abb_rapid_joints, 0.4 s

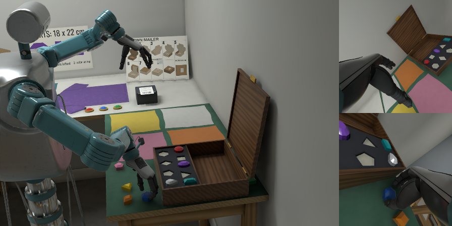R joints 67 45 -98 114 35 -102 138, 411 -270 32, 0 0 -100, 47 -88 0, 48, tips 15 15 125, 21 78 126, 4 78 126. L joints 99 37 -62 115 73 -98 58, 460 119 395, 0 0 -100, -97 24 0, 96, tips 15 12 123, 21 -106 124, 4 -106 125. Torso joints 369. Base. Camera 233 -1500 899, 20 89 -41, 97 -24 -5
T_ROB_R: MoveAbsJ [67.1,44.8,-97.8,114.0,35.1,-102.1,137.7], vmax, fine, tool0;
T_ROB_R: g_MoveTo 48.0;
T_ROB_R: Set_thumb [15.0,15.1,124.7];
T_ROB_R: Set_index [20.9,78.2,125.8];
T_ROB_R: Set_middle [4.1,78.0,125.6];
T_ROB_L: MoveAbsJ [99.3,37.1,-62.4,115.0,72.8,-98.3,58.3], vmax, fine, tool0;
T_ROB_L: g_MoveTo 96.0;
T_ROB_L: Set_thumb [15.2,12.0,123.1];
T_ROB_L: Set_index [21.2,-105.7,124.2];
T_ROB_L: Set_middle [4.1,-106.2,125.3];
Set_torso [369.0];
Set_base [0.0,0.0,0.0];

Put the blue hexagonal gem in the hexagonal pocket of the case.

T_ROB_R: MoveAbsJ [65.7,44.1,-98.2,112.1,33.7,-100.7,138.0], vmax, fine, tool0;
T_ROB_R: g_MoveTo 48.3;
T_ROB_R: Set_thumb [15.1,14.8,124.7];
T_ROB_R: Set_index [20.8,78.3,125.8];
T_ROB_R: Set_middle [4.1,78.0,125.5];
Set_base [-0.1,0.1,0.0];
